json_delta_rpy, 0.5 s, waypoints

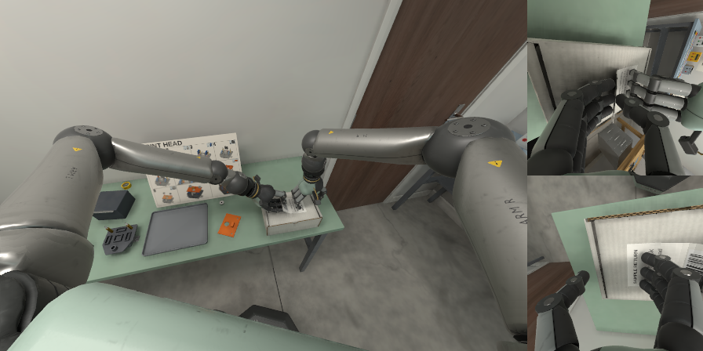R 585 -85 108, 6 -11 -99, -35 93 -13, 76, tips 0 -48 145, 23 46 147, 0 45 147, -23 45 146. L 541 24 117, 27 -66 -70, 25 -66 71, 0, tips 0 9 144, 23 -10 147, 0 -7 146, -23 -10 147. Base. Camera 132 17 721, 66 13 -74, 20 -98 0

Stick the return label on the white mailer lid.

{"right": {"position": {"x": -0.2, "y": -1.8, "z": -4.8}, "rotation": {"roll": -0.9, "pitch": 0.1, "yaw": -0.1}, "grip": 0.61, "thumb": {"thumb_x": 0.0, "thumb_y": 0.0, "thumb_z": 0.2}, "index": {"index_x": 0.0, "index_y": 0.0, "index_z": -0.4}, "middle": {"middle_x": 0.0, "middle_y": 0.9, "middle_z": 0.8}, "ring": {"ring_x": 0.0, "ring_y": 2.9, "ring_z": 0.1}}, "left": {"position": {"x": 1.5, "y": -4.4, "z": 3.7}, "rotation": {"roll": 8.1, "pitch": 3.4, "yaw": 0.2}, "grip": 0.08, "thumb": {"thumb_x": 0.0, "thumb_y": 6.9, "thumb_z": 0.0}, "index": {"index_x": 0.0, "index_y": -6.5, "index_z": 0.0}, "middle": {"middle_x": 0.0, "middle_y": -7.2, "middle_z": -0.6}, "ring": {"ring_x": 0.0, "ring_y": -6.5, "ring_z": 0.0}}, "base": {"forward": 0.1, "left": 0.0, "turn_left": 0.0}}
